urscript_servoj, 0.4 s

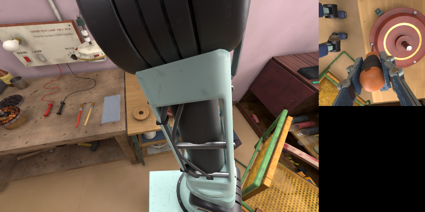R joints -69 23 -80 116 25 63 50, 413 8 226, -1 0 -100, 96 29 -1, 31. Torso joints 418. Base. Camera -4 132 668, 62 -2 -78, -4 -100 0
servoj([-1.2028, 0.3962, -1.4025, 2.0327, 0.4403, 1.0938, 0.8746])
rq_move(198)
set_torso([0.418])
set_base([0.000, 0.000, 0.0000])

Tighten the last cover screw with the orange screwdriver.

servoj([-1.0592, 0.2369, -1.1643, 2.0367, 0.2520, 1.0366, 0.0916])
rq_move(253)
set_base([0.000, 0.000, -0.0001])
